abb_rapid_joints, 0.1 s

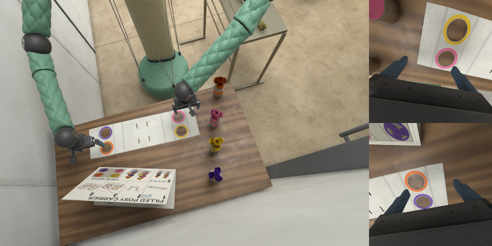R joints 45 27 -46 65 -134 87 15, 919 -298 74, 0 0 -100, 13 -99 0, 110. L joints 73 41 -107 92 73 -62 -115, 764 224 77, 1 0 -100, 13 -99 0, 110. Torso joints 940. Base. Camera 1168 248 1059, -32 -4 -95, 9 99 -7
T_ROB_R: MoveAbsJ [44.6,26.9,-45.7,64.6,-133.6,87.2,15.1], vmax, fine, tool0;
T_ROB_R: g_MoveTo 110.0;
T_ROB_L: MoveAbsJ [72.6,41.1,-106.7,92.2,72.7,-62.3,-115.3], vmax, fine, tool0;
T_ROB_L: g_MoveTo 110.0;
Set_torso [939.7];
Set_base [0.0,0.0,0.0];

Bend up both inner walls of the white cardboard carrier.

T_ROB_R: MoveAbsJ [44.6,27.0,-45.6,64.8,-133.6,87.3,15.2], vmax, fine, tool0;
T_ROB_L: MoveAbsJ [72.2,40.8,-106.7,91.6,73.2,-62.5,-115.6], vmax, fine, tool0;
Set_base [0.0,-0.1,0.0];
